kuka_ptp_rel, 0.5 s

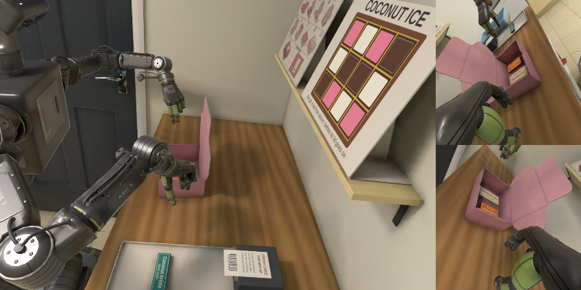R joints 58 55 -49 114 77 -70 -16, 476 -187 139, 19 -9 -98, 46 89 1, 58, tips 15 10 124, 24 83 125, 6 83 126, -10 40 66, -21 39 59. L joints 77 73 -72 104 109 -63 -54, 461 291 146, 21 4 -98, -23 97 0, 45, tips 15 -17 124, 23 -77 126, 7 -77 125, -10 -40 66, -21 -39 59. Torso joints 410. Base. Camera 445 -849 706, 16 84 -51, 99 -13 10

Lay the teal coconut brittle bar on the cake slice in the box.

R: PTP_REL {A1 -7.40, A2 12.72, A3 2.49, A4 10.23, A5 -16.90, A6 -0.35, A7 33.21}
R: GRIP(57.9)
L: PTP_REL {A1 0.00, A2 -0.07, A3 -0.01, A4 -0.10, A5 0.00, A6 -0.02, A7 -0.02}
L: GRIP(45.0)
